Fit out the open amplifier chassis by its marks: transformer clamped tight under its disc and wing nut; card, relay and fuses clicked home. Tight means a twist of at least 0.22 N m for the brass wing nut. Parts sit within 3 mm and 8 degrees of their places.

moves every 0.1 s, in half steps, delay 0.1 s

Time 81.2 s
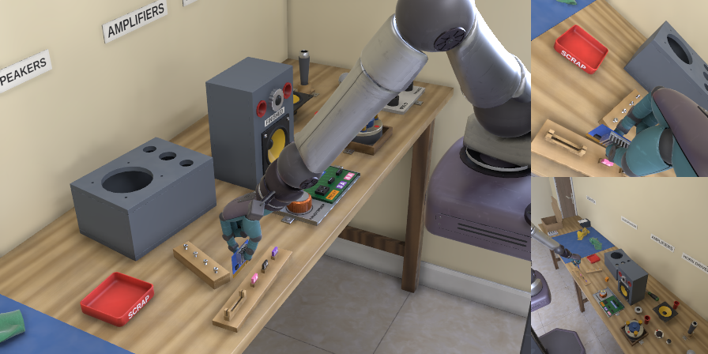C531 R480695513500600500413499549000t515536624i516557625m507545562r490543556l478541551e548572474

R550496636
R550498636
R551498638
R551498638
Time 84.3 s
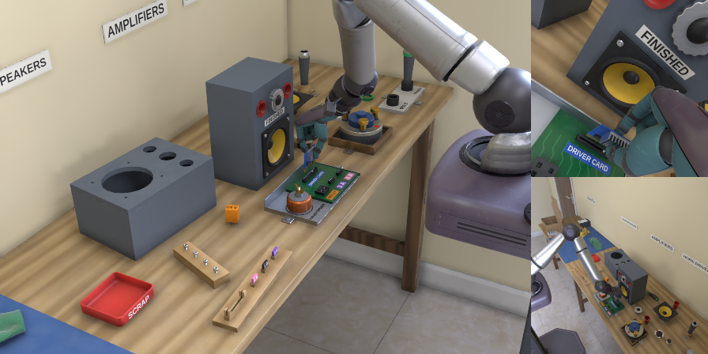C531 R516706621500600500413500550000t515536624i516557625m507545562r490543556l478541551e531583560

R502518499
R502518499
R502516499500502500500
R502514499
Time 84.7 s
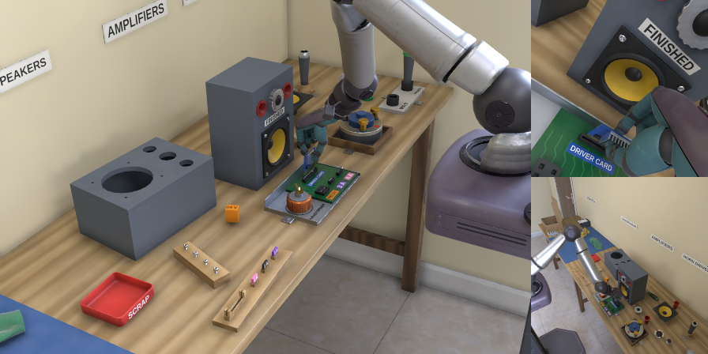C531 R516708621500600499414500552000t515536624i516557625m507545562r490543556l478541551e530585561

R502514499
R502514499
R502510499
hold
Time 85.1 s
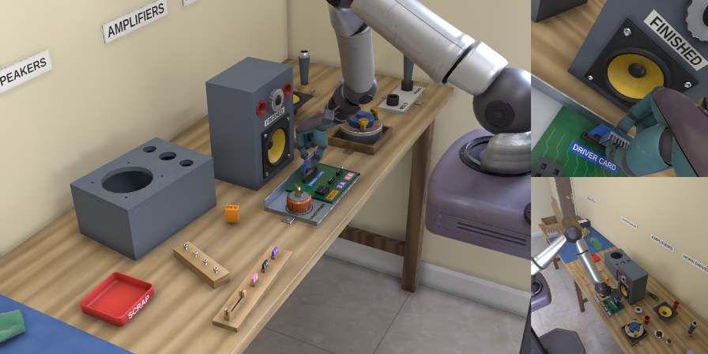C531 R516711621500600499415500552000t515536624i516557625m507545562r490543556l478541551e530587562

hold
hold
Rt504524490i504477490m500500501
R503504498t505533484i506469484
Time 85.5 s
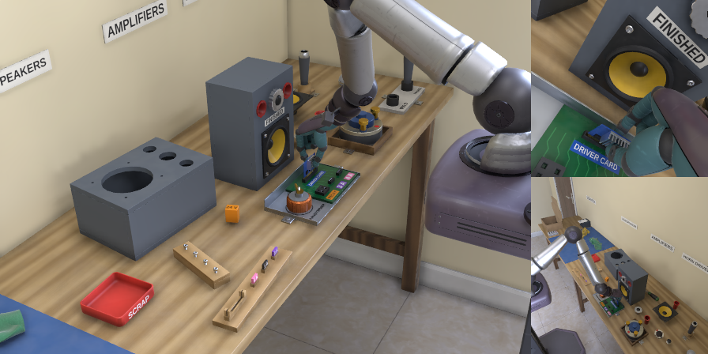C531 R516711621500600499415500552000t515536624i516557625m507545562r490543556l478541551e529587562

R503508498t506534483i507468483
R503512498i507467482
R502512499
R503516498
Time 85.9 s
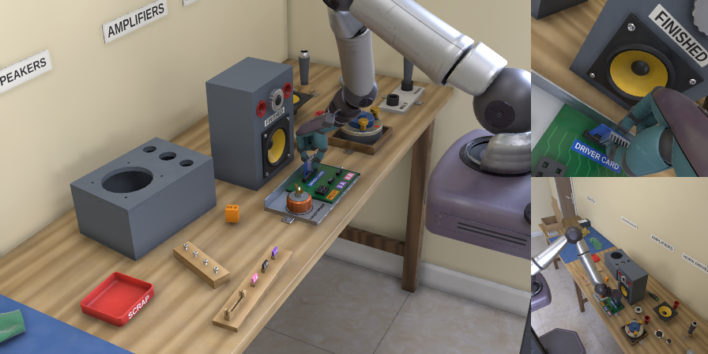C531 R516712621499600500415500552000t516537624i516557625m507545563r490543556l478541551e529588563

R503520498
R503522498
R505524497t504533483i507467482m500500499
hold
